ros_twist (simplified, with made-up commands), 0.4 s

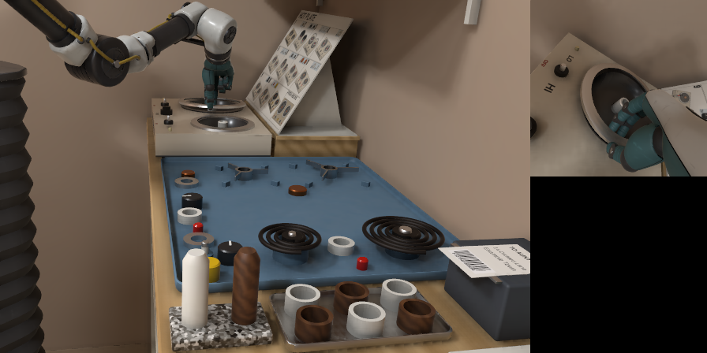R 643 -126 86, -2 1 -100, 78 62 -1, 12, tips 14 33 124, 23 61 125, 6 61 125, -10 43 56, -22 42 51. Base. Camera -422 -1060 369, 78 54 -32, 59 -81 6

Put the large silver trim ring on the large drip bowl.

twist: {linear: {x: -0.006, y: -0.004, z: -0.011}, angular: {x: 0.02, y: -0.04, z: 0.00}}
gripper: {position: 0.000}
thumb: {thumb_x: 0.000, thumb_y: 0.000, thumb_z: 0.000}
index: {index_x: 0.000, index_y: 0.000, index_z: 0.000}
middle: {middle_x: 0.000, middle_y: 0.000, middle_z: 0.000}
ring: {ring_x: 0.000, ring_y: 0.000, ring_z: 0.000}
little: {little_x: 0.000, little_y: 0.000, little_z: 0.000}
cmd_vel: {linear: {x: 0.000, y: 0.000}, angular: {z: 0.000}}
